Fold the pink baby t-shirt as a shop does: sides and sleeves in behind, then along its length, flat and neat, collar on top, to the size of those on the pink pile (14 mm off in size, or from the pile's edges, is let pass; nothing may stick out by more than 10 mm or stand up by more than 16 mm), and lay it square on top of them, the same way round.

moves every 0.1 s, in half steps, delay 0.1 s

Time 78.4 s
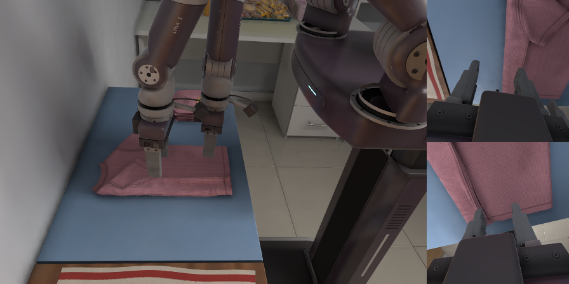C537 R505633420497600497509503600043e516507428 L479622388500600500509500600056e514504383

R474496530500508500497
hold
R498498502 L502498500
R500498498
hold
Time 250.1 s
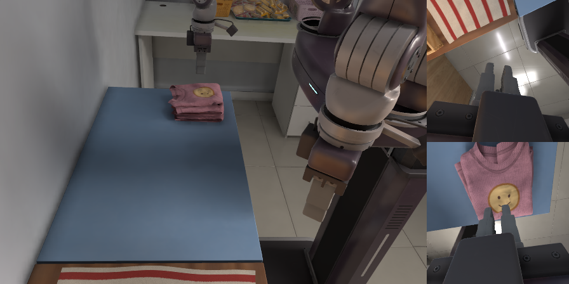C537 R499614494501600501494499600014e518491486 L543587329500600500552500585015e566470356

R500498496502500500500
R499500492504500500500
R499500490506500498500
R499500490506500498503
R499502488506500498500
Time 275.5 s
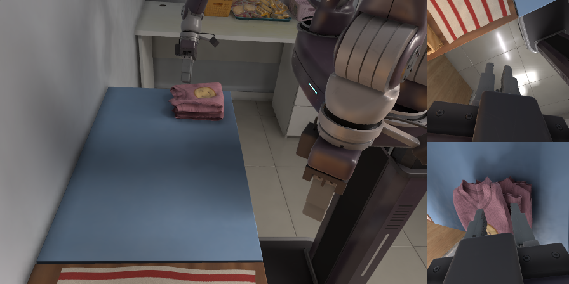C537 R486633509496583444507556583040e516526518 L543587329500600500552500585015e566470356

R502504494
R502504494498500500500
R503504492
R503506492
R503506492
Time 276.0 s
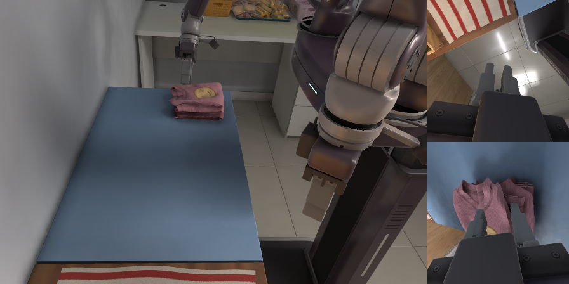C537 R486635508497582443507557582040e515527518 L543587329500600500552500585015e566470356

R503504492
R503504492
R502502494
hold
hold
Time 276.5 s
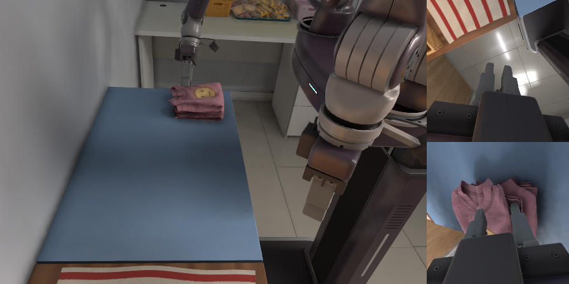C537 R487636506496582443507557582040e515528517 L543587329500600500552500585015e566470356

R502500498
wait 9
R502500498
hold
hold
hold
hold
hold
hold
hold
R502500494
R503498492498498502500
R503498492
R503500492
R501500492498500500500
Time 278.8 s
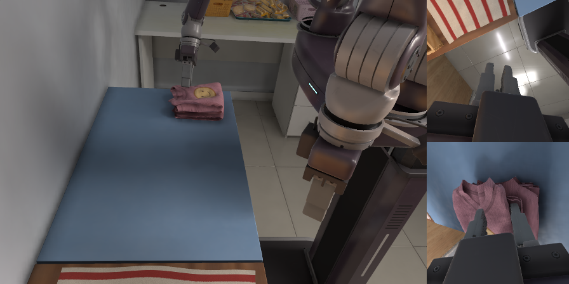C537 R487636505496582443506557582040e515528517 L543587329500600500552500585015e566470356

R501498492498498500500
R503498492498498500500
R503498492
R501500492498500500500
R501500492
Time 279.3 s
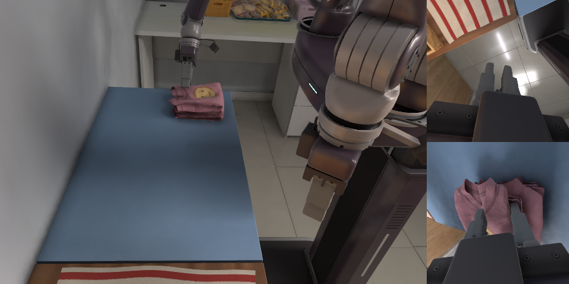C537 R487636504497581442505558581040e514528517 L543587329500600500552500585015e566470356

R503498492498498502497
R503498492498498502500
R501500492
R501498492498498500500
R502498494
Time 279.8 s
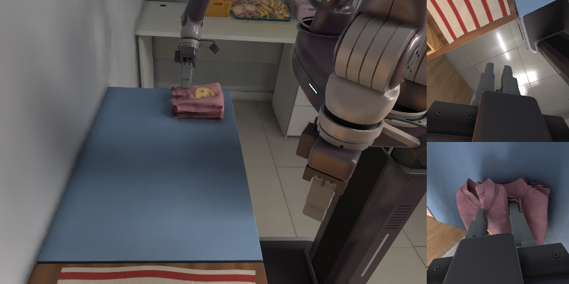C537 R487636502497580441504559580037e514528516 L543587329500600500552500585015e566470356

R502498494
hold
hold
hold
hold
R502500498498500500504
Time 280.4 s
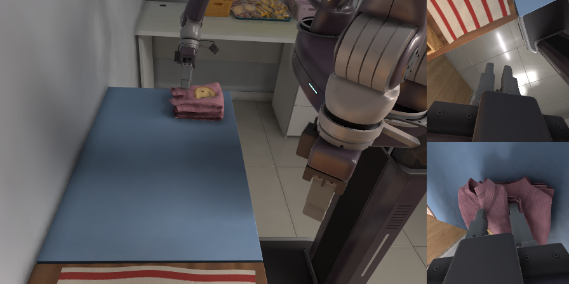C537 R487636502498580440503560580037e514528516 L543587329500600500552500585015e566470356

R502498496
R502498496498500500505
R500498494
R500500494498500502500
R503498492
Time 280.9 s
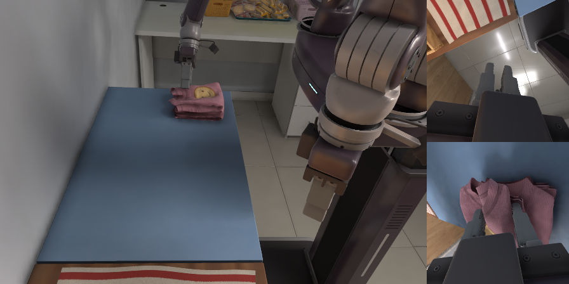C537 R487635501497579439503561579045e514528516 L543587329500600500552500585015e566470356

R503498490498500500504
R503498490498498500500
R503500490
R505498490498498500500
R505498488496498500504
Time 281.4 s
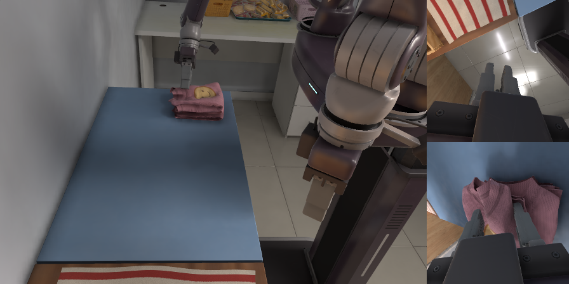C537 R487635499498579438502562579049e513528515 L543587329500600500552500585015e566470356

R503498488
R503500490
R503500492498498500500
R503500492
R503500492498498500500
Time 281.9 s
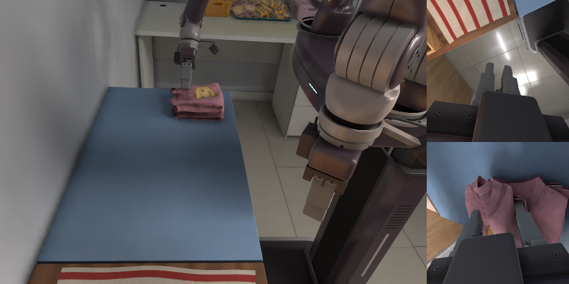C537 R487634498499578437501563578053e513528515 L543587329500600500552500585015e566470356

R503500492
R505500492498498500500
R505500490
R503500490498498500500
R503500492
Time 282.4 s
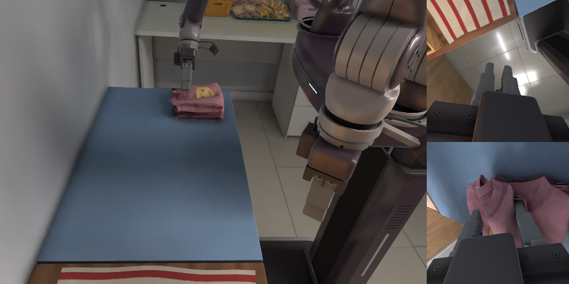C537 R487634496500577436500564577053e512528514 L543587329500600500552500585015e566470356

R503500492496498500500
R503500492
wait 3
R502500496
hold
R502498498
R502498500
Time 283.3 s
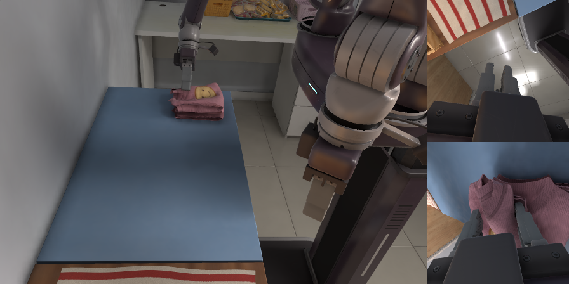C537 R487634495500576435499565576053e512528514 L543587329500600500552500585015e566470356

R502498502500500500500
R502500504502502500500
R500500506
R500500506502502500500
R502498506502502500500
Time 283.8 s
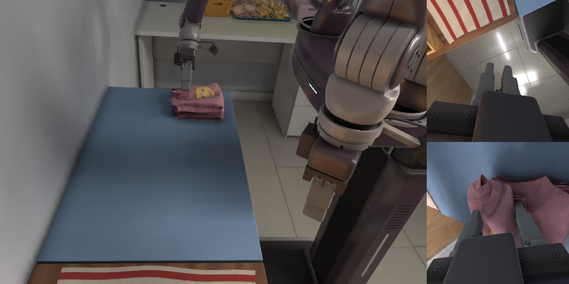C537 R487634496500577436500564577052e512529514 L543587329500600500552500585015e566470356

R502498506502502500500
R502500506502502500500
R501500508502502500500
R501498508502502500500
R502498506502502500500
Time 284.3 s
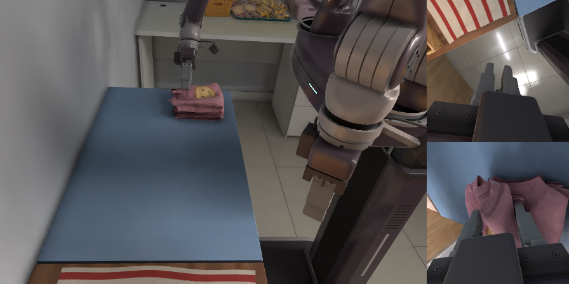C537 R487634498499578437502563578053e513528515 L543587329500600500552500585015e566470356

R502500506504502500500
R502500506
R500498506502502500500
R500498506502502500500
R502498506502502500500
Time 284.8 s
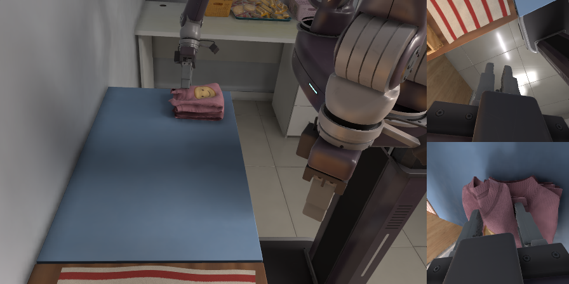C537 R487634500498579439503561579053e513528515 L543587329500600500552500585015e566470356

R502498506502502500500
R502498506502502500500
R502500506502502500500
R502500506502502500500
R502498506502502500500
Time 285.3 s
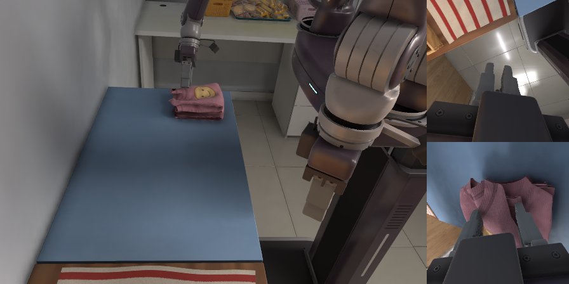C537 R487635502497580440505560580053e514527516 L543587329500600500552500585015e566470356

R500498506502502500500
R502498506502502500500
R502500506502502500500
R502498506502502500500
R502498502502502500500
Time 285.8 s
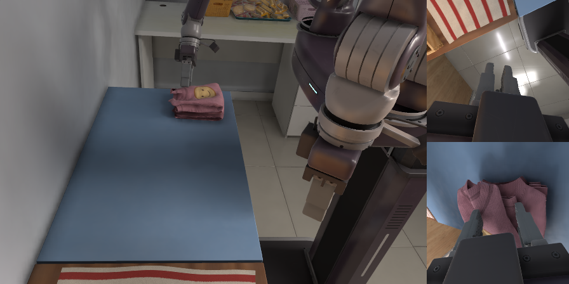C537 R486635504496581442506558581053e514527517 L543587329500600500552500585015e566470356

hold
hold
hold
R500494500502498500500
R502490502502498500497
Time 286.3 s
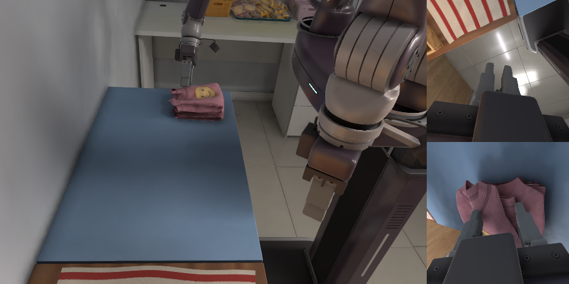C537 R486635504496582443506558582053e514527516 L543587329500600500552500585015e566470356

R502488502504498500500
R502488502504498500500
R502486504504496500500
R504486504504496500497
R504486502506496500500
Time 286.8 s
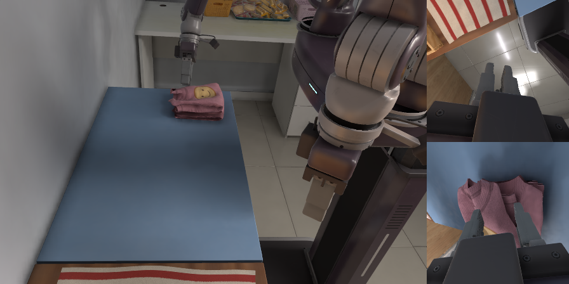C537 R487632505497584445504555584047e515523516 L543587329500600500552500585015e566470356

R504488502506496500500
R504490502508494501500
R504494502510492501495
R506494502510492501500
R506494502510494501500
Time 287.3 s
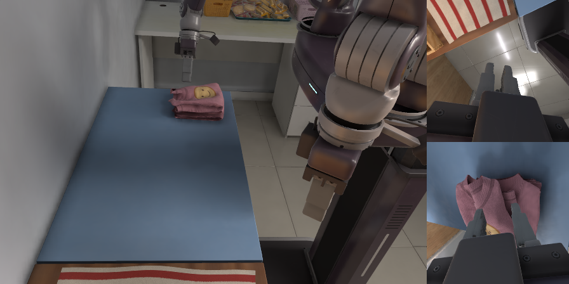C537 R487630506499587451499549587042e514519513 L543587329500600500552500585015e566470356

R508496503510492501500
R510496501512492501496
R510496503512492501500
R510496503512492501500
R512496503510492501500
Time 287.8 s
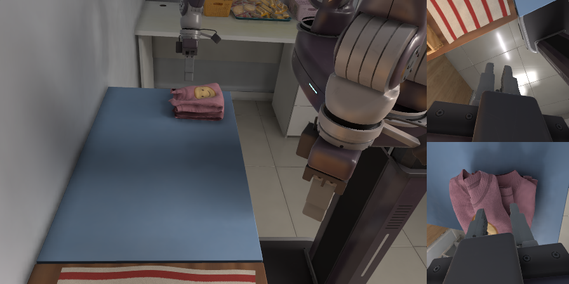C537 R489630507502592460493540592038e514515511 L543587329500600500552500585015e566470356

R512496501510492501496
R512498501510494501500
R512498501510494501500
R512498501510494501500
R514498499510494501497
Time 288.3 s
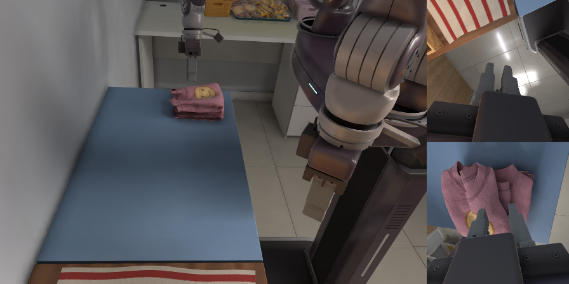C537 R492629507503595469487531594034e514512509 L543587329500600500552500585015e566470356

R512498501508494501500
R510498501506494500500
R510498501506496500500
R508498499506496500500
R506498498
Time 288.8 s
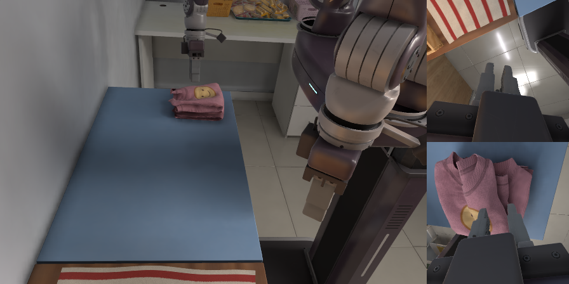C537 R494629507504597475482525595031e514509507 L543587329500600500552500585015e566470356

hold
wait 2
R504500500
R504502498
R504506498500498500500
R506508498
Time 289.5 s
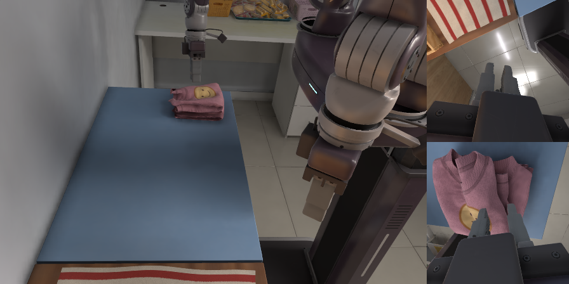C537 R494630507504597475482525595031e514510507 L543587329500600500552500585015e566470356

R506508498
R506508498500498500500
R504510500
R504512500502498500500
R504512498502498500500
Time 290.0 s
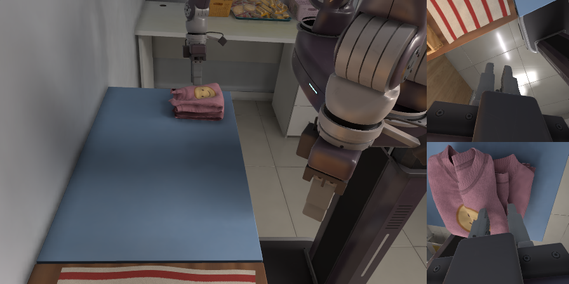C537 R495633507505597475480525595031e513512508 L543587329500600500552500585015e566470356

R504512498500498500500
R502512498
R502514500
R502514500
R502512500
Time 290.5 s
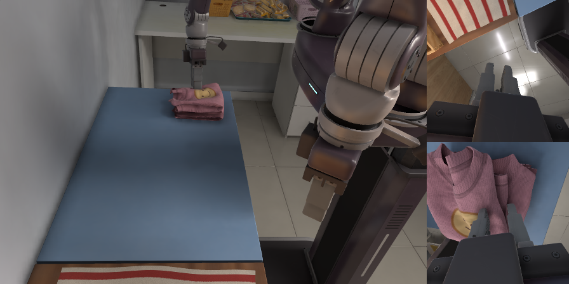C537 R496637507505597476479525595031e512516508 L543587329500600500552500585015e566470356

R500508500
R502506498
R502504498
hold
hold
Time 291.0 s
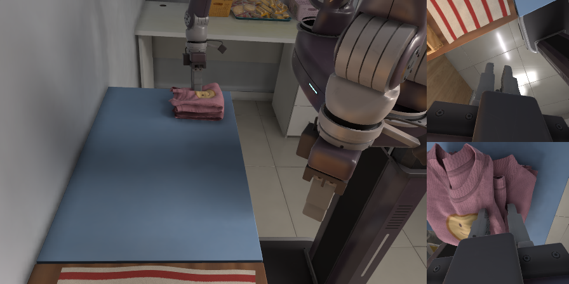C537 R496639507505597476479525595031e512518508 L543587329500600500552500585015e566470356

hold
hold
R502500500
hold
R502502498
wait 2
R502500500500500500497
R502500500500500500496
